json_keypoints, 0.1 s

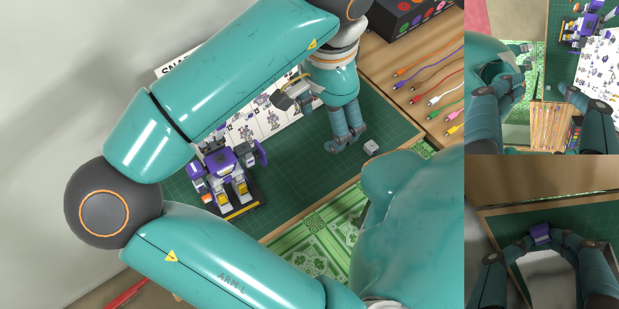R 553 -341 21, -3 15 -99, -96 26 7, 24, tips 0 -21 146, 12 21 147, -12 20 146. L 267 42 399, -3 1 -100, 98 -21 -3, 52, tips 0 35 145, 12 -34 147, -12 -34 146. Base. Camera 92 311 898, 41 -25 -88, -69 -72 -12
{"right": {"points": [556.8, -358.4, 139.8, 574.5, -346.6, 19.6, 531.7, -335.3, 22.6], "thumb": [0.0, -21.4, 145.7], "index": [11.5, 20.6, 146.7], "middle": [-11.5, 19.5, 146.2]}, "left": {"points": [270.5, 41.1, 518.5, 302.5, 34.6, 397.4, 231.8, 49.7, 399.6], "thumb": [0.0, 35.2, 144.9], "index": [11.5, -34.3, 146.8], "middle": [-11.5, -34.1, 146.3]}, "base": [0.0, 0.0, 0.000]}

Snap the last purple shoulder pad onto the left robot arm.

{"right": {"points": [556.8, -358.4, 139.5, 565.5, -344.3, 20.0, 540.6, -337.7, 21.7], "thumb": [0.0, -11.9, 141.9], "index": [11.5, 12.1, 144.2], "middle": [-11.5, 13.9, 144.2]}, "left": {"points": [270.5, 41.1, 518.5, 302.7, 34.5, 397.5, 231.5, 49.7, 399.6], "thumb": [0.0, 35.4, 145.0], "index": [11.5, -34.2, 146.8], "middle": [-11.5, -34.2, 146.2]}, "base": [-0.1, 0.1, 0.000]}
